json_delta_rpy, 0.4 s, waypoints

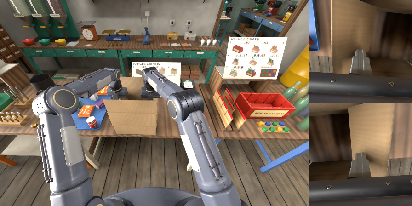R 621 23 1021, 4 0 -100, -2 -100 0, 0. L 626 220 1020, 5 0 -100, -3 -100 0, 0. Base. Head 0 45. Camera 56 1 1594, 71 0 -71, 0 -100 0

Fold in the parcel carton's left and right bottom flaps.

{"right": {"position": {"x": -0.3, "y": -20.8, "z": -13.7}, "rotation": {"roll": -8.0, "pitch": 0.2, "yaw": 0.0}}, "left": {"position": {"x": 0.3, "y": 21.6, "z": -13.2}, "rotation": {"roll": 7.7, "pitch": 0.1, "yaw": 0.4}}, "base": {"forward": 0.2, "left": 0.0, "turn_left": 0.0}}
